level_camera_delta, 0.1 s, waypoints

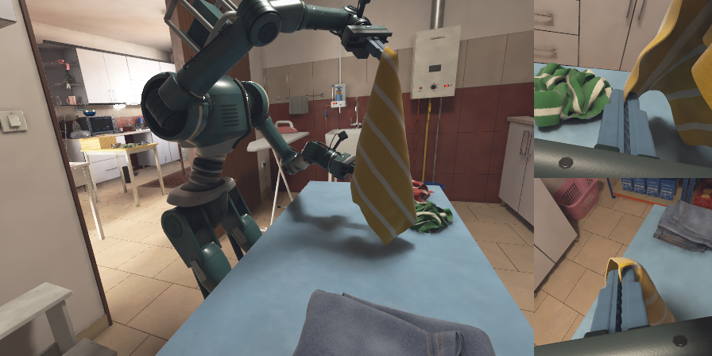R 287 -97 679, 20 60 -78, -97 -1 -25, 2. L 303 219 760, 79 31 -52, -55 1 -83, 2. Base. Camera 1172, -2 25 97, 100 8 0

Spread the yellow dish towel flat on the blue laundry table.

R484510485506481502499 L508484532509518514498 B500500500
